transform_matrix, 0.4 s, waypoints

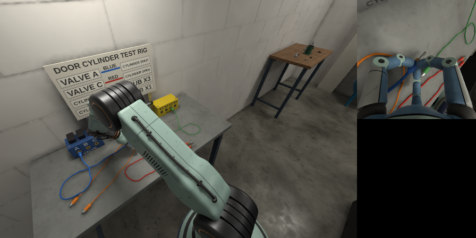R 532 -145 39, -13 -56 -82, -93 -21 30, 10, tips 0 -14 133, 8 4 130, -13 8 133. Base. Camera 20 143 704, 44 -59 -68, -80 -59 0
matrix: 0.341 -0.930 -0.135 0.532 -0.799 -0.211 -0.563 -0.145 0.495 0.300 -0.816 0.039; gripper: 0.010; thumb: 0.000 -0.014 0.133; index: 0.008 0.004 0.130; middle: -0.013 0.008 0.133
base: 0.000 0.000 0.000

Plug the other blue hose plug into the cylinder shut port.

matrix: 0.566 -0.820 0.084 0.523 -0.558 -0.457 -0.693 -0.143 0.607 0.346 -0.716 0.057; gripper: 0.000; thumb: 0.000 -0.011 0.130; index: 0.006 0.004 0.130; middle: -0.007 0.003 0.129
